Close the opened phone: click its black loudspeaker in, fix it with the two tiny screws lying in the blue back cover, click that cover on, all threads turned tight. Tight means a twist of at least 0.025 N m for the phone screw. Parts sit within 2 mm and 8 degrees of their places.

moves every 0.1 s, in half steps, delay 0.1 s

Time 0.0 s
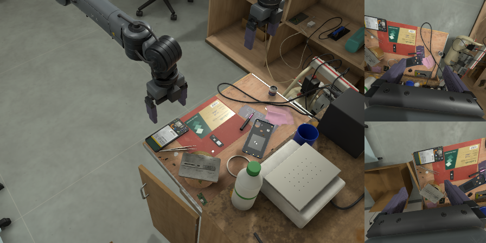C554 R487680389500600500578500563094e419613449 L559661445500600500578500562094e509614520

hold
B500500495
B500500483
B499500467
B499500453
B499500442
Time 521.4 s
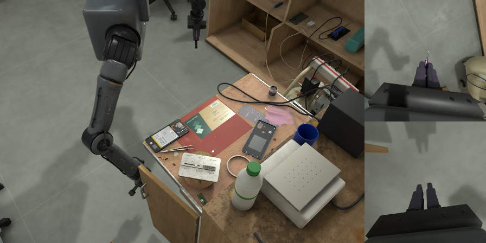C554 R448890419500600500411500546013e415752411 L515772586500600500600500498008e494683652

R500540500e500540500 L500540500e500540500
R500538500e499538498 L500540500e500538500
R500540500e500540500 L500542500e500540500
R502540499e500540500 L500540500e500540500
R500538500e500540500 L500538500e498540501
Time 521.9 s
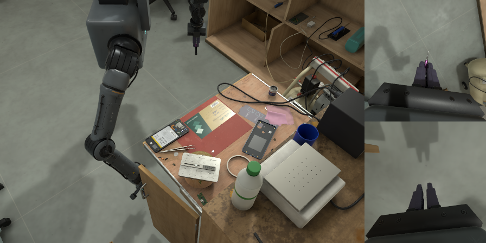C554 R448901419500600500411500546013e415763411 L515783586500600500600500498008e494695652

R500536500e499536498 L500534500e498538501
R500532500e496534495 L500530500e498534501
R500524500e495528494 L500524500e498528501
R500516500e496518495 L500518500e498520501
R500510500e500510500 L500510500e500510500
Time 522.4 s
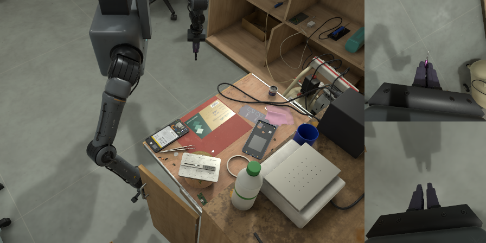C554 R448910419500600500411500546013e414772410 L515792586500600500600500498008e494705652

hold
hold
hold
hold
hold
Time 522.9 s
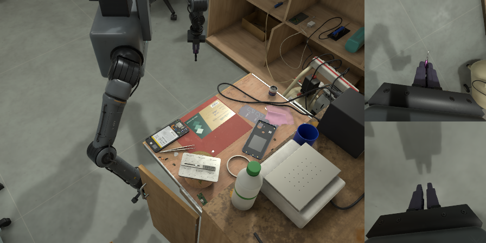C554 R448911419500600500411500546013e414774410 L515793586500600500600500498008e494706652

R500502500500538500500
R500502500500578500500
R497500503500590500500
R498500501500592500500
R500502500500590500500
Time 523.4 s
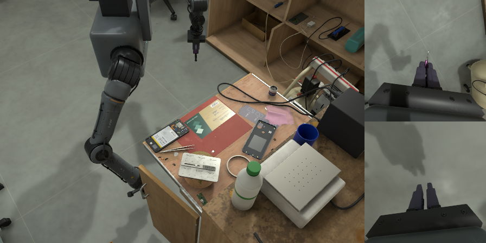C554 R448911419500600500449500586013e409776416 L515793586500600500600500498008e494706652

R499502498500590500500
R502500499500590500500
R500500500500590500500
R498500501500590500500
R497502500500584497500
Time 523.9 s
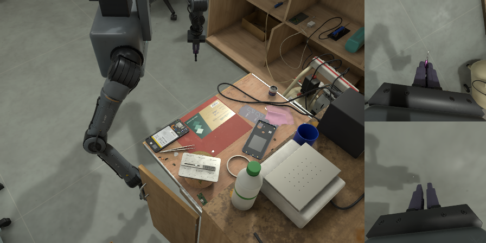C554 R448911419500600500535500594013e403780430 L515793586500600500600500498008e494706652

R494510492493550485500
R486516483482516476500
R480516480478502474500
R479514481477498473500
R483514480477498473500
